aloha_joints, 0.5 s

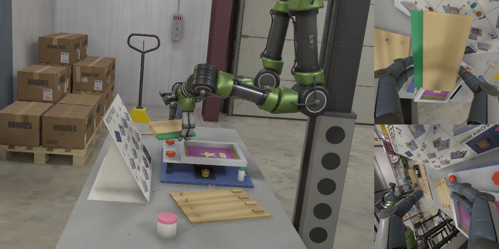R joints 5 -2 85 100 -91 83, 455 -25 217, 7 86 -50, -4 -50 -87, 54, tips 0 -36 145, 12 35 147, -12 35 146. L joints 18 -19 123 56 -81 111, 406 187 217, 20 -27 -94, 57 -75 33, 80, tips 0 48 145, 12 -49 147, -12 -49 147. Torso joints 835. Base. Camera 225 1589 587, 10 -96 -24, -99 -13 8
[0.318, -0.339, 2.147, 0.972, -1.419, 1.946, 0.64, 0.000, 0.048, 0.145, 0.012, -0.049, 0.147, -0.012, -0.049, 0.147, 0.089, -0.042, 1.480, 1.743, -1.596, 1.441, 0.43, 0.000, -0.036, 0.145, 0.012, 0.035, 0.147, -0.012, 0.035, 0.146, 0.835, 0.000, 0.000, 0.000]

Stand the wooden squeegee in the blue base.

[0.036, -0.157, 1.836, 1.210, -1.645, 1.658, 0.52, 0.000, 0.024, 0.142, 0.012, -0.029, 0.146, -0.012, -0.030, 0.146, 0.089, -0.042, 1.479, 1.743, -1.596, 1.441, 0.43, 0.000, -0.036, 0.145, 0.012, 0.035, 0.147, -0.012, 0.035, 0.146, 0.835, 0.000, 0.000, 0.000]
